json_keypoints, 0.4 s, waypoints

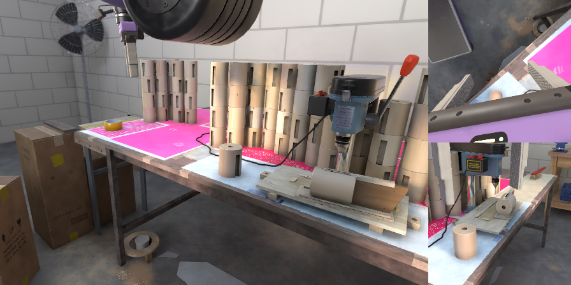R 315 610 325, 4 -3 -100, 6 100 -2, 110. Camera 199 -305 370, 39 87 -30, 92 -40 2
{"arm": {"points": [310.2, 613.5, 444.9, 311.3, 545.5, 326.6, 318.8, 675.2, 323.6]}}

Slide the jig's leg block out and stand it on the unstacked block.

{"arm": {"points": [394.4, 547.9, 381.1, 402.9, 466.0, 272.2, 441.9, 589.5, 260.1]}}
